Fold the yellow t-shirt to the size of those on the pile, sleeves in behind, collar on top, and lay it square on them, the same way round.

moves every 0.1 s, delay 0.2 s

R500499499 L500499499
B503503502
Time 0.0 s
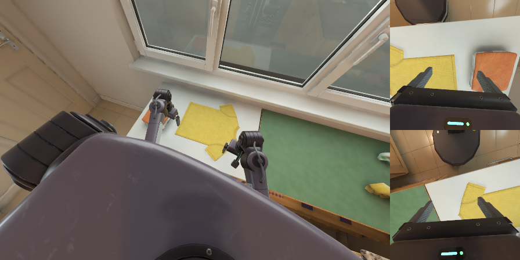C562 R551662300500600500413500549110e552621210 L462672361500600500413500549110e455621270

B511511508
R500500500 B522521517
B532531524
B538538528
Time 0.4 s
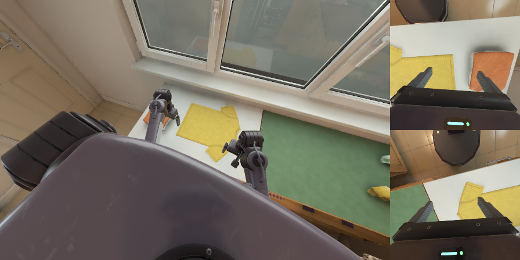C562 R550661301500600500413500549110e551621213 L461671362500600500413500549110e454621273

B540541530
B540540530
B536536527
B529529522
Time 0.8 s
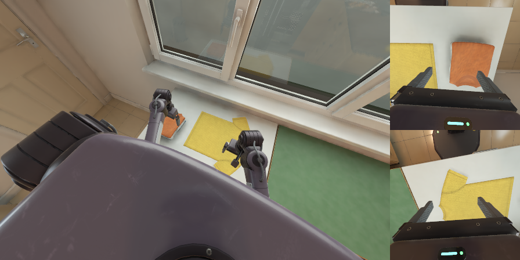C562 R551662300500600499413500549110e552621206 L462672361500600499413500549110e456621267

B519520516
B509509508
hold
hold
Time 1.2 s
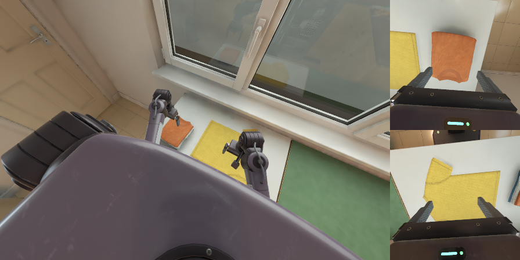C562 R551661298500600499413501549110e553621206 L462672359500600499413500549110e456621267

hold
hold
hold
hold
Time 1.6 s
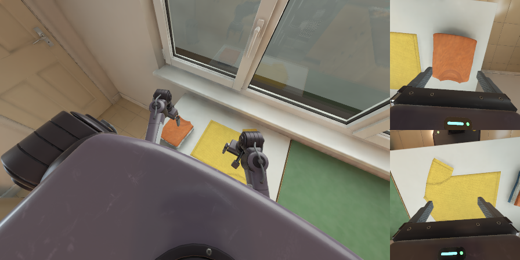C562 R551661300500600500413500549110e551621211 L462672361500600500413500549110e454621271

hold
hold
hold
R501500496500500500460 L502499497500502500460
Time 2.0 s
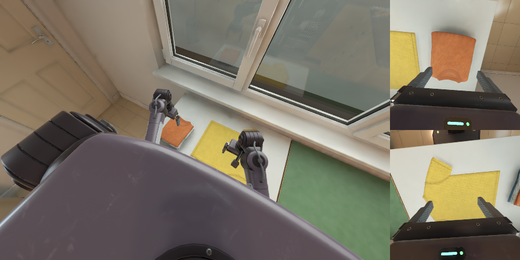C562 R551662300500600500413500549110e552621210 L462672361500600500413500549110e455621270

R501502494500499500460 L503499497500503500460
R501503491500498500460 L504499495500505500460
R502503487500498500500 L505499493500506500460
R502503484500498500460 L507499491500508500460
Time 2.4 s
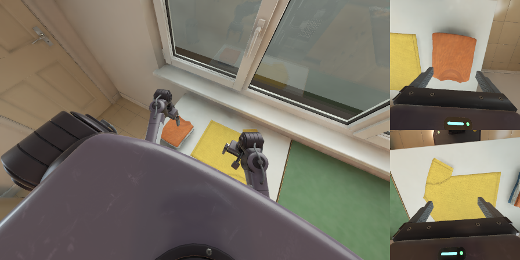C562 R551662298500600500412500548109e552621209 L462672360500600500415500552098e455621270

R503505482500497500460 L509499491500510500460
R503506481500496500461 L510499490500511500472
R503506480501496500500 L510499489500512500500
R503506479500496500500 L511499488500513500500
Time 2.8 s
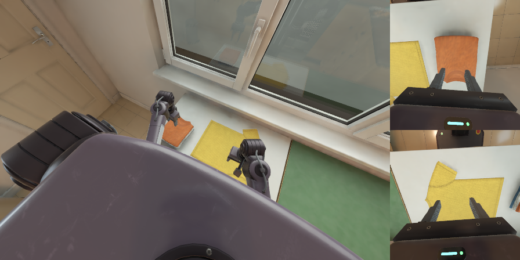C562 R552664292500600499411500545070e552621203 L466672357500600500422500563040e455621268

R503506479500496500500 L512498487501513500500
R503506481500496500500 L512499487500514500500
R503505482500496500500 L511499487500514500500
R502503485500495500500 L511499488500514500500
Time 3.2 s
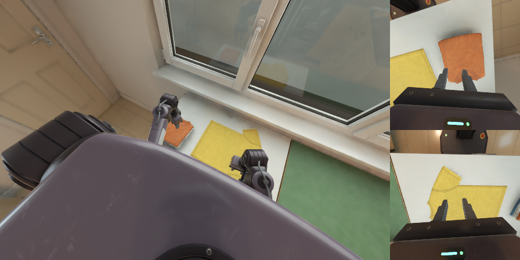C562 R553667284500600500408500540035e551619194 L470672353500600500435500576034e455621263

R501502488500492500500 L511500488500514500500
R501502490500488500500 L511499488500513500500
R501502490500484500500 L512499487500513500500
R501502490500481500500 L511499487500514499500
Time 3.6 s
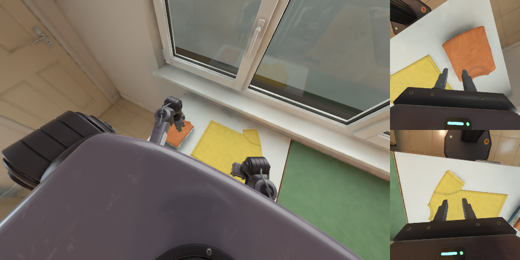C562 R554669278500600500405500531034e550617188 L475672348500600500453500588034e455621260

R502502490500481500500 L511499488500514499500
R501501491500481500500 L512499487500514500500
R501501491500481500500 L512499487500514500500
R501501492500482500500 L511499488500513500500
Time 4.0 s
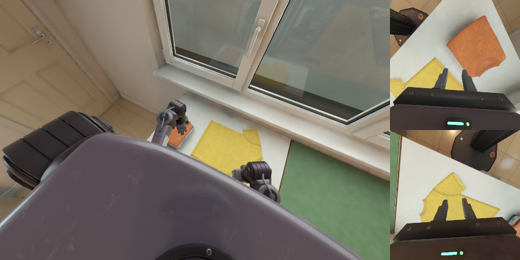C562 R555670274500600500400500501034e547615184 L481671342500600500475500597034e455620257

R501501492500482500500 L511500488500513500500
R500501493500481500500 L511500488500514500500
R500501493501481500500 L511499488500514500500
R501501493500482500500 L511499487500514500500
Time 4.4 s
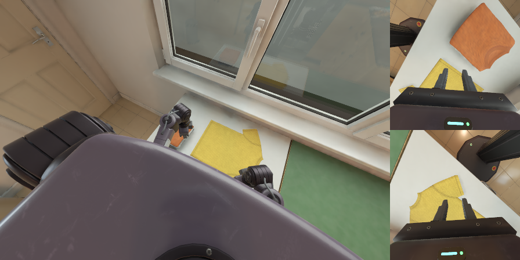C562 R555670270500600500404500472034e545614181 L486671337500600500496500600034e453620254

R500501494500482500500 L511499487500514500500
R500500495500481500500 L511499488500513500500
R500500495500481500500 L511499488500513499500
R500500495500482500500 L511499488500513499500
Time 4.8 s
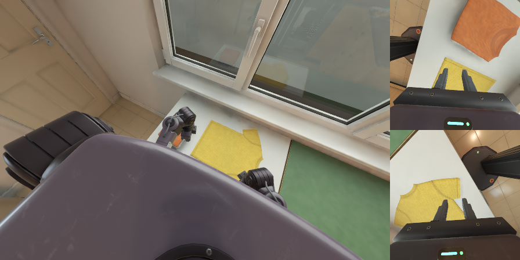C562 R555671268500600500416500446034e543613180 L491671332499600500517500598034e452620253

R500500496500483500500 L511499488500513500500
R500500497500485500500 L509500490500512500500
R500500498500487500500 L508500491500510500500
R500500499500489500500 L506499492500508500500
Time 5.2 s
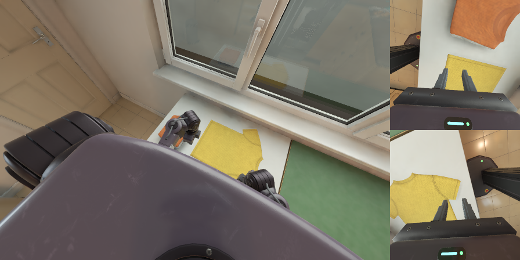C562 R556671267500600500434500425034e541613179 L496671327500600500537500593034e451619252

R500500499500490500500 L505499493500507500500
R500500499500493500500 L504499495500505500500
R499499499500495500500 L503500496500504500500
hold
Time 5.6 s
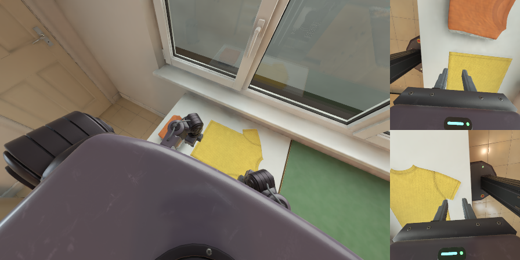C562 R556671266499600500447500415034e540613180 L499671324500600500548500588034e450619251

hold
hold
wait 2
L499498499
hold
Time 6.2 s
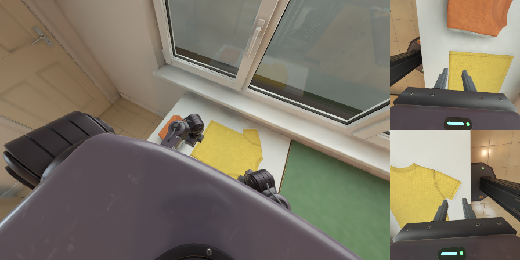C562 R556671266499600500450499413034e540613180 L500671323500600500550500587034e450619251

hold
hold
R499501499 L499501499
R499506499e502506499 L500506499e501506500
R500513499e501514499 L500513499e502514500
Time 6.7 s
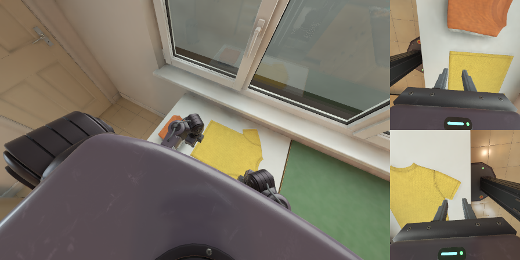C562 R556671266499600500450499413034e540613180 L500671323500600500550500587034e450619251

R500518499e500520500 L500518499e501520500
R499523499e502521500 L500523499e499521501
R499526499e505521500 L499526499e497521502
R499523499e503521500 L499523500e498520501
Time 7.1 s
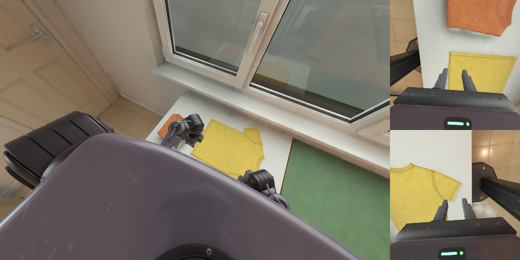C562 R556672266499600500450499413034e540612180 L500671323500600500550500587034e450618251

R499519499e500520501 L500519499e500520500
R500519499e499520501 L500518499e501520500
R500519499e499521501 L499519499e501520500
R499519499e499521501 L499519499e501520500
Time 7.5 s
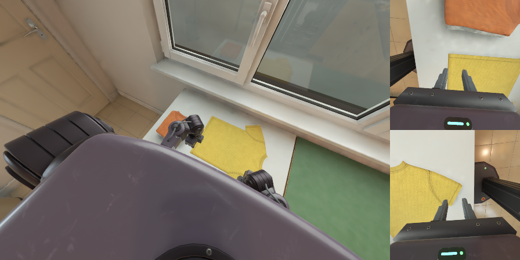C562 R556673266500600500450500413034e542612180 L500673323500600500550500587034e449618252

R499519499e500520501 L500520499e500520500
R500518499e500520501 L500518500e501520500
R500518500e500520501 L500518500e501520500
R499519500e500520501 L500519499e501520500
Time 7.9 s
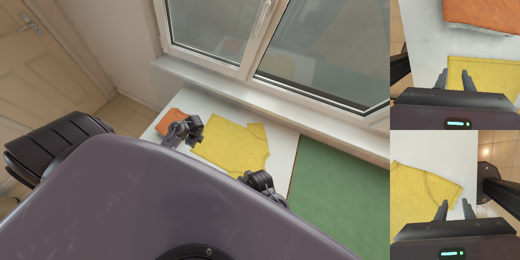C562 R556673266500600500450500414034e542613180 L500673323500600500550500587034e449619252

R499518499e498520501 L499517499e501520499
R500513499e495519501 L499512500e504519497
R500506499e496512501 L500506499e504511498
Re499503501 L500501499e501503500
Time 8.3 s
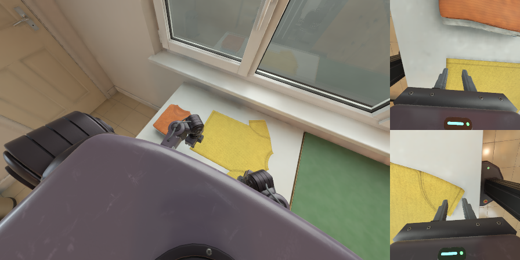C562 R556672266499600500450499413034e541613180 L500672323500600500550500587034e450619251

Le499499501
hold
hold
R500503499 L499504499
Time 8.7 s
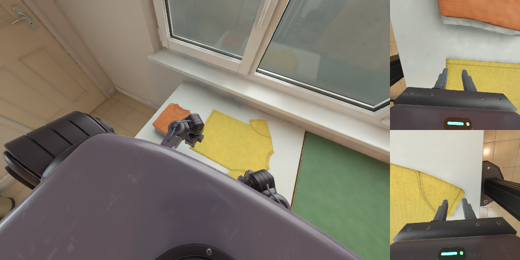C562 R556671266499600500450499413034e540613180 L500671323500600500550500587034e451619251

R501507499 L499507499
R501510500501500499500 L499510499
R501512500 L500512500
R502512499 L500513500
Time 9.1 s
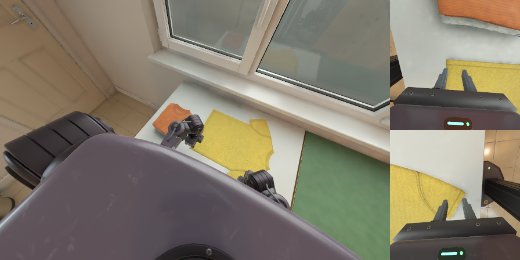C562 R556673266500600500450500413034e541613180 L500673323500600500550500587034e450619251

R501512499 L499512499
R501510500 L499510499
R501508499 L499508499499500500500
R500504499 L500504500
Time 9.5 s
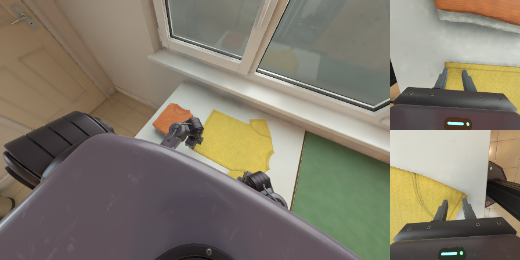C562 R557679266500600500450500413034e547613179 L499679323500600500550500587034e446620254

hold
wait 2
L499500499
R500501499 L500502499
R500502499 L500502499
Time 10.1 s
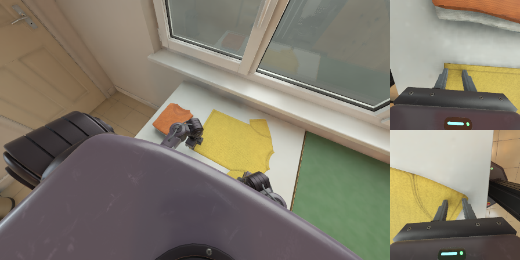C562 R557680266500600501450501413034e548613179 L500680323500600499550501587034e446620255

R500503500 L499502500
R499502500 L499502500
R499502499 L500503499
L500502499
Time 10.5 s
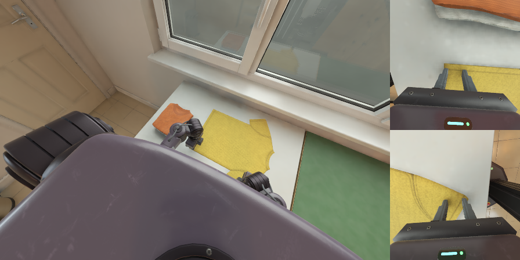C562 R557681266500600501450501413034e549613179 L500681323500600499550501587034e445620255

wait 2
R500501500
L499502499
R499501499
R499502499 L499503499
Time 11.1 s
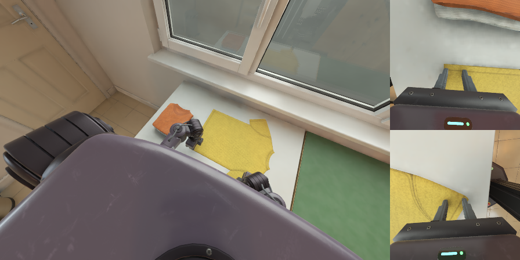C562 R557682266500600501450501413034e550613179 L500682323500600500550500587034e445620256

L500503499500500500500
hold
L499502499
hold
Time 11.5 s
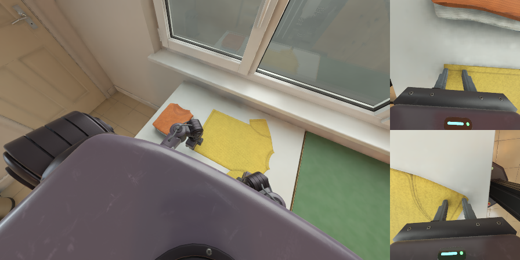C562 R557682266500600501450501413034e550613180 L500682324500600500550500587034e445620256

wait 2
R500502499500499500497 L499503499500500500497
hold
L499502499
R500501499500500500497
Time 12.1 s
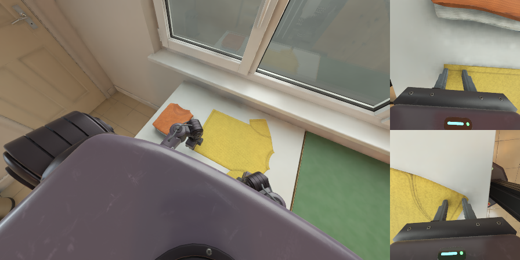C562 R557682266500600501451500413034e549613180 L500682324500600500550500587034e445620256

R500502500500500500497
L499503499499500500497
R500502499500500499497
L499503498500500500497
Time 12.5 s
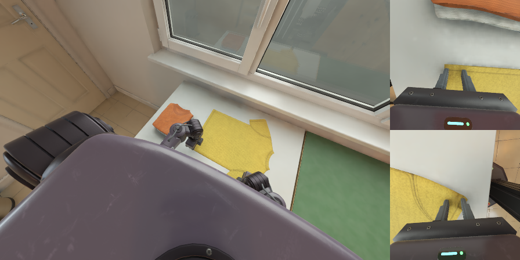C562 R557682266500600500451500413029e549614180 L500682324500600500550500587029e444620256

R500501499500500500497
R500502499 L499502498499500500497
R500502499500500500497
L500503499500500501497
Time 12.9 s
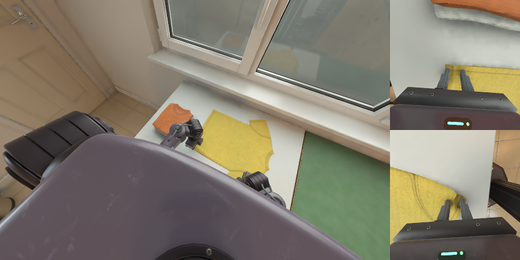C562 R557682266500600500450500413024e549613180 L500682324500600500550499587024e444620256

R500502499500500500497
L499502498500500500497
R500502499500500499497
L499503499499500500497
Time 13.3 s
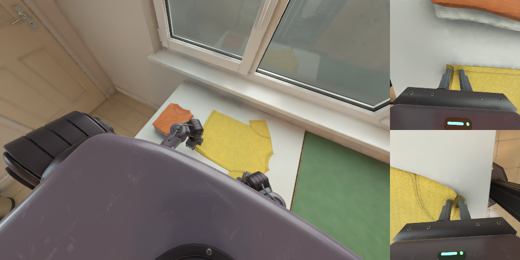C562 R557682267500600500450500413018e549614180 L500682324500600500550500587019e445620257

R500502499500500500497
L499503498500500500497
R500502499500500500497
L499503499500500500497
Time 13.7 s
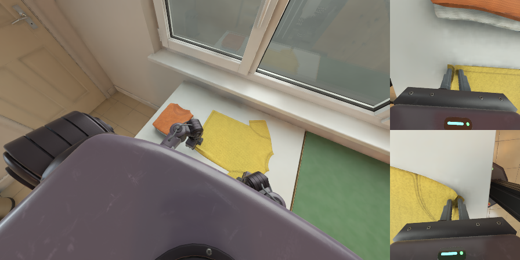C562 R557682267500600501450501413014e550613180 L500682324500600500550500587014e445620256

R500502499500500500497
L499503498499500500497
R500502499500500500497
L499503499500500500497
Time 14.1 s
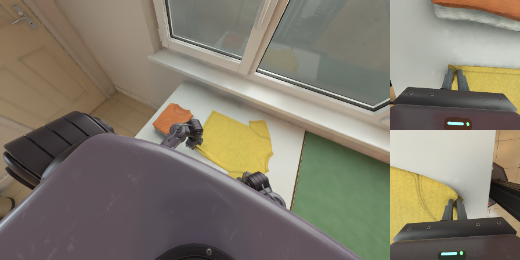C562 R557682267500600501450501413008e549613180 L500682324500600500550500587009e444620256

hold
hold
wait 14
R499500498500500499490 L499501498499500501490
R499498498 L498499497
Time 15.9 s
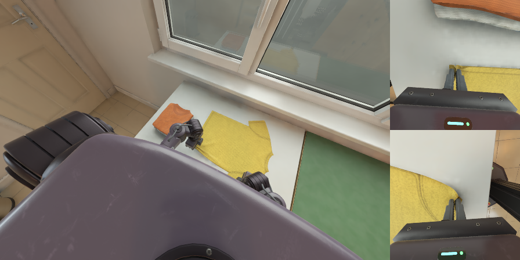C562 R557682267500600501450501413004e549613180 L500682324500600500550499587006e445620256

R499496497499500500500 L497497497
R498494495 L496495496
R496495493 L496495494
R496497492 L496497493
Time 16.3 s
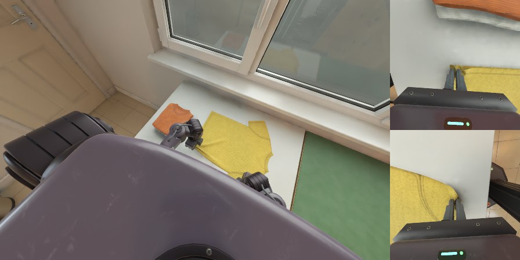C562 R557681266501600500450501413004e549613179 L499681323500600499550501587004e445620255

R496498492 L496498492
R495499491 L495499491
R494499490 L494499490
R494499489 L493499489
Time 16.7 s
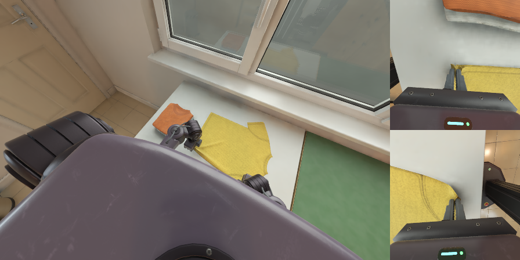C562 R556679263500600500450500413004e549612176 L498680321500600500550501587004e444619252

R493499488 L492499488
R493500488 L492499488
R494500490 L494500490
R496500492 L496500493
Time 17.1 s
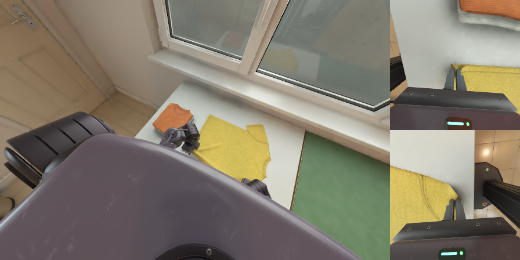C562 R553679258500600500450500413004e552609171 L495679316500600500550501587004e441617248

R497500496
L499500498
hold
hold
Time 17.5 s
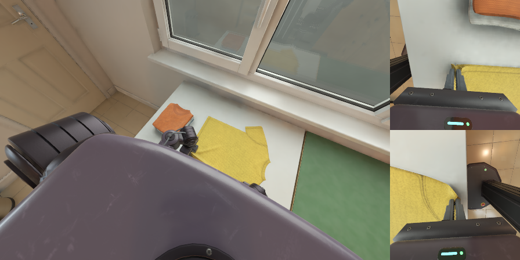C562 R551679255500600500450500413004e555607169 L493679313500600500550501587004e438616246

hold
hold
Le496499498
hold
Le493498499
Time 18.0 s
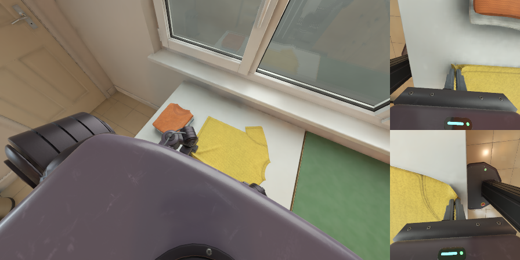C562 R551679255500600500450500413004e554607169 L493679313500600499550501587004e438616246

hold
Le493498500
hold
R500498499500501500500 L499499499
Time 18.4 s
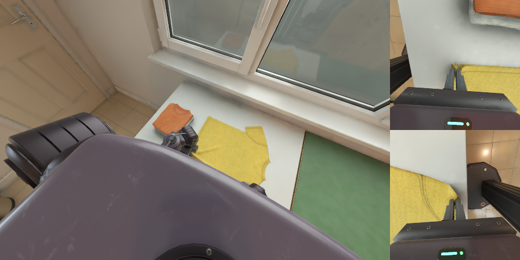C562 R551679255500600500450500413004e554607169 L493679313500600499550501586004e436615245

R500495499 L500498500501499500500
R500492500 L500497500
R500490501 L499497500499500500500
R501488502 L499496500
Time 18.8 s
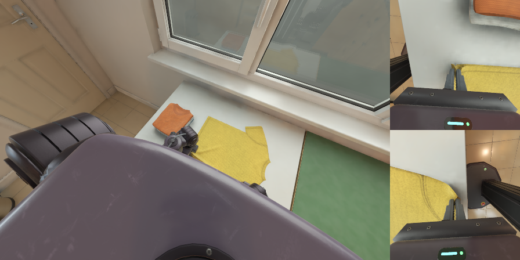C562 R551678255500600500450500414004e553607169 L493679313500600500549500587004e434615245

R502485503 L501494501499500501500e502501503
R504483506 L501493502498500502500e503502505
R506482510499500500500 L501493502497500502500
R508481513 L501494502497500502500
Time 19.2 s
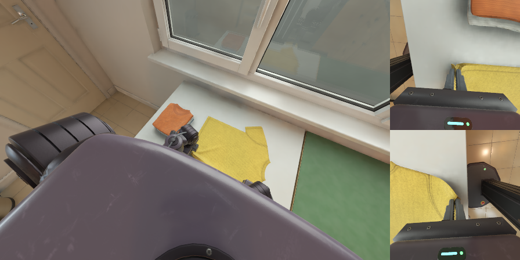C562 R552672257500600500450500414004e547607169 L493677313499600498550502587004e436615245

R509481515499500500500 L502494504497500502500
R510483517498500501500 L502494505497500502500
R511486519498500501500 L503494505497500502500
R512487521498500501500 L503495505496500502500
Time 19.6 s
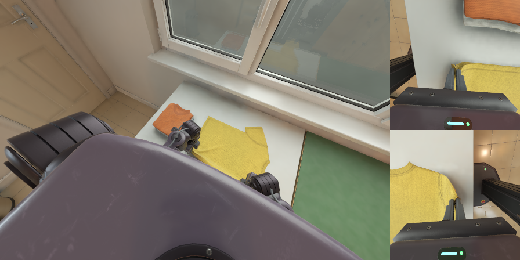C562 R556664263499600498450498414004e536610177 L494674315496600493549508587004e440617247

R513489522498500501500 L503495505496500502500
R514492523498500501500 L503496505497500502500
R515494524497500501500 L503497506497500502500
R514496524497500502500e513510533 L504497506496500502500
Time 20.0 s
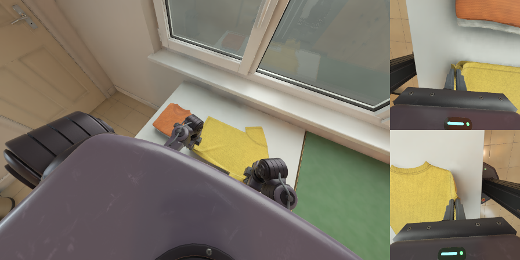C562 R561659273497600495450494414004e531615192 L496672317493599488549514586004e445619251

R515499524497500502500e517508531 L504498506496500502500
R515502524497500501500 L504499506496500503500
R514503523497500502500e519504530 L503500506496500503500
R513506522496500502500e520503528 L503501505496500502500
